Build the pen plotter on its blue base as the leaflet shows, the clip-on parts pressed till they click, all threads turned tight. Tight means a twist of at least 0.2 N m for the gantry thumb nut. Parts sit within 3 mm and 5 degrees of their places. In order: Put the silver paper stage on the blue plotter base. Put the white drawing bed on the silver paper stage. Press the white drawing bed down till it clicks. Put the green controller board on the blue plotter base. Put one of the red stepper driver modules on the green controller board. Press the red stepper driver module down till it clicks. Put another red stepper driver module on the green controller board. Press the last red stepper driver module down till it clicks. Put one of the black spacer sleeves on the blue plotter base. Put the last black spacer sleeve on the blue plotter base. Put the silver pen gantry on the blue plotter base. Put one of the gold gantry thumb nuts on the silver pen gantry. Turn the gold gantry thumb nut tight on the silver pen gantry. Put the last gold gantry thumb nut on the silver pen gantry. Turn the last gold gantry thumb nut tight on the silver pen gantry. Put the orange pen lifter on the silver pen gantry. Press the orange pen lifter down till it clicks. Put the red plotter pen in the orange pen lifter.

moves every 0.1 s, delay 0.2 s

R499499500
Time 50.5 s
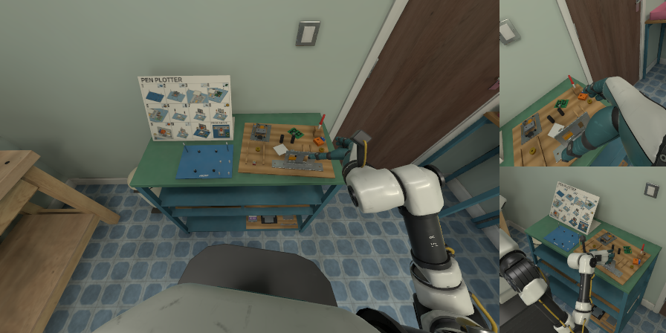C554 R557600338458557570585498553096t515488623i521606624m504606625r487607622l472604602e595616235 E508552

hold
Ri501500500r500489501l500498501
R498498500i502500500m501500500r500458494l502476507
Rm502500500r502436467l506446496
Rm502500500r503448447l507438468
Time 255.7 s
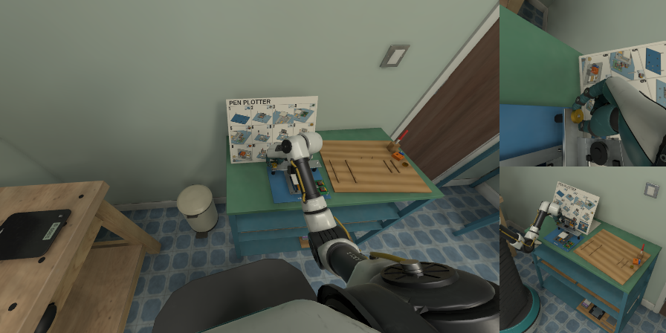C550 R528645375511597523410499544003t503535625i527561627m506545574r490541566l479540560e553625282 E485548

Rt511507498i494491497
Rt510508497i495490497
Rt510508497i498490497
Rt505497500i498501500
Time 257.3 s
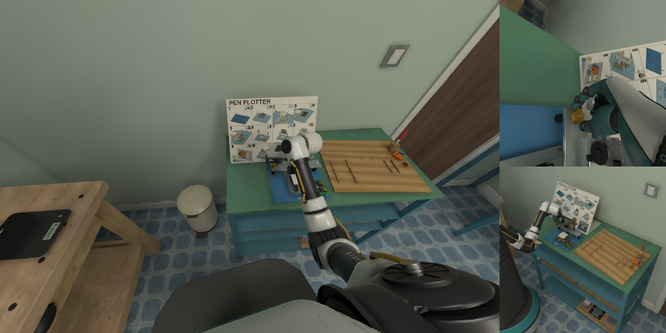C550 R528645375511597523410499544000t502537625i530560626m506545574r490541566l479540560e553625282 E485548

Rt510504499i494493497
Rt511505498i493493497
Rt511505498i493492497
Rt511507498i493492497
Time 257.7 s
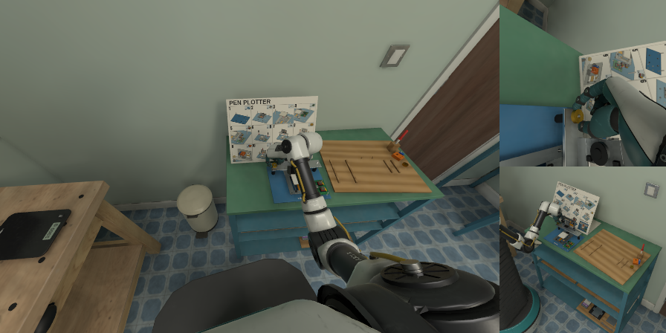C550 R528645375511597523410499544003t504535625i527562626m506545574r490541566l479540560e553625282 E485548

Rt510508498i494491497
Ri496490497
Rt505498500i497500500
Rt503495500i498503500
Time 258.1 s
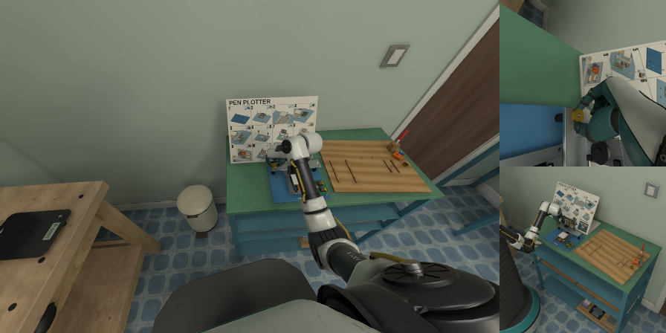C550 R528646375511597523410500544008t512532625i518565626m506545574r490541566l479540560e553625282 E485548

Rt503494500i499504500
Rt498496500i502503500
Rt491499500i508501500
Rt485504500i514496500
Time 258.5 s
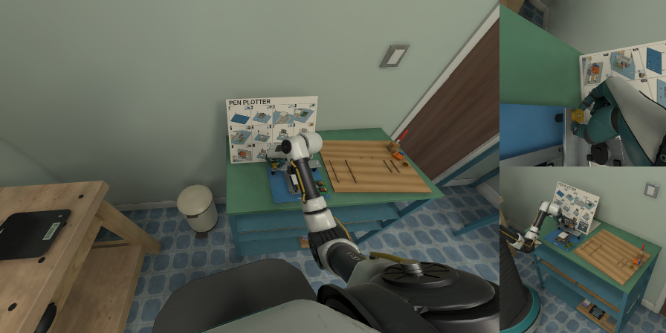C550 R528646375511597523410500544014t517528625i515567626m506545574r490541566l479540560e553625282 E485548

Rt484507500i514493500
Rt491508499i509492499
Rt500510499i501491498
Rt507511499i495490498
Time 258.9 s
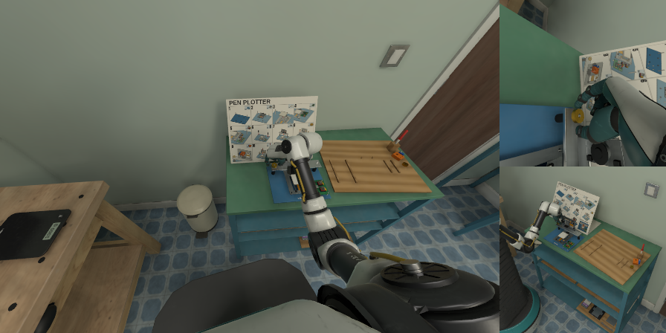C550 R528645375511597523410499544012t503529625i528565627m506545574r490541566l479540560e553625282 E485548

Rt508510500i493490498
Rt508505500i495493498
Rt508504500i495493498
Rt510504499i495494497
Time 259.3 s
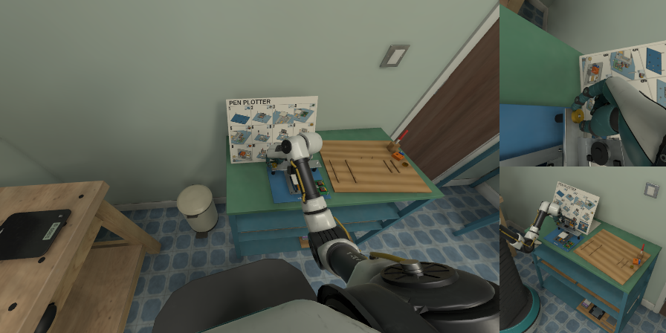C550 R528645375511597523410499544000t502537625i529559626m506545574r490541566l479540560e553625282 E485548

Rt510504498i493494497
Rt511505498i493493497
Rt511506497i493492497
Rt510507497i494491497
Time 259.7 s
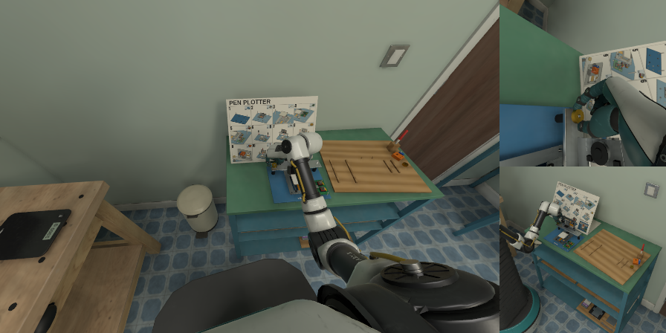C550 R528645375511597523410499544004t505535625i525562626m506545574r490541566l479540560e553625282 E485548

Rt510508497
Rt508509498
Rt504497500i498502500
Rt502495500i498505500
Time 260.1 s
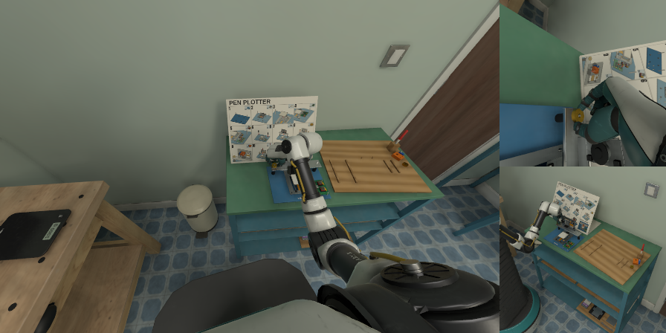C550 R528646375511597523410500544009t513531624i516564626m506545574r490541566l479540560e553625282 E485548

Rt500495500i500505500
Rt494497500i506503500
Rt487502500i512498500
Rt484506500i515494500
